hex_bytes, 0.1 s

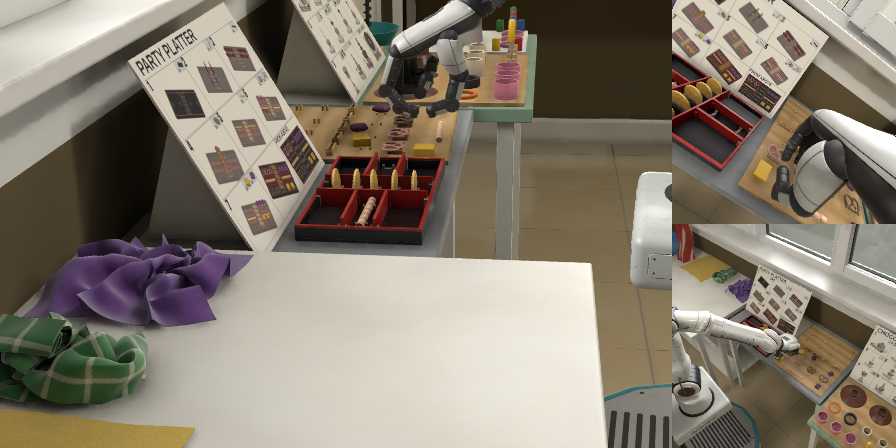R 124 472 1722, -2 100 -6, -99 -1 14, 0, tips 24 51 155, 26 83 157, 9 62 105, -14 57 94, -30 55 84. Base. Camera 1266, -1 35 94, 100 4 0

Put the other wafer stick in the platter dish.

6D47CB7F58087E57F7FED800800800800800800800800800800800800800800800800800800
